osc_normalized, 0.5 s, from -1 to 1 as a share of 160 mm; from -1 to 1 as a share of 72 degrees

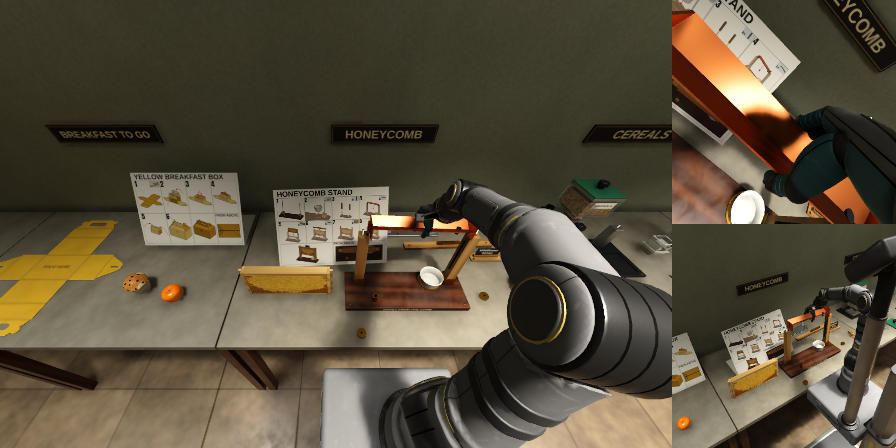R 486 -85 290, -8 4 -100, 100 -2 -8, 21, tips 12 23 102, 20 63 104, 5 52 103. Base. Head 0 45. Camera 21 158 784, 71 0 -71, 0 -100 0

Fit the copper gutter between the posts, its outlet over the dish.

[-0.003, -0.003, -0.045, -0.005, 0.003, -0.005, 0.85, 0.000, 0.000, 0.000, 0.000, 0.000, 0.000, 0.002, -0.006, -0.006, 0.000, 0.000, 0.000, 0.000, 0.000]
